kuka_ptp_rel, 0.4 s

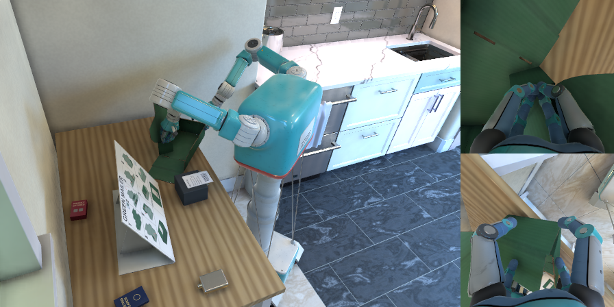R joints 92 46 -102 120 48 -43 -29, 435 -58 876, 38 40 -83, -79 61 -7, 90, tips 0 -50 123, 49 0 123, 0 54 123, -59 0 122. L joints 107 43 -115 104 85 -60 -4, 488 190 884, 25 20 -95, -9 98 18, 3, tips 0 8 125, 2 0 121, 0 -8 124, -5 0 126. Torso joints 420. Base. Camera -376 1232 1870, 35 -71 -62, -87 -49 7

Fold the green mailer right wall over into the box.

R: PTP_REL {A1 7.35, A2 -4.30, A3 -9.24, A4 -11.61, A5 36.01, A6 15.23, A7 -36.46}
R: GRIP(71.4)
R: SET_middle({middle_x 0.0, middle_y -2.3, middle_z -0.6})
R: SET_ring({ring_x 8.6, ring_y 0.0, ring_z 0.4})
L: PTP_REL {A1 0.05, A2 -0.06, A3 0.04, A4 -0.03, A5 0.07, A6 -0.08, A7 0.00}
L: GRIP(0.0)
